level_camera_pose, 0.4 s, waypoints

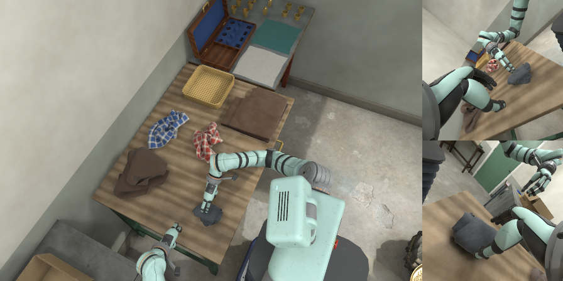R -71 1266 420, -8 98 -16, -45 -18 -87, 72, tips 13 -2 105, 18 80 107, 3 84 105. L -189 1159 257, 6 98 20, -28 21 -93, 35, tips 13 -15 105, 18 -63 106, 4 -63 106. Base. Camera 2148, -4 86 50, 100 5 0
R482817355492598484455482413072t500500500i500500500m500500500 L453790314506598520472521407035t500500500i500500500m500500500 B500500500

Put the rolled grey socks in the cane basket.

R482827354484594471454466418059t500506500i500501500m500495500
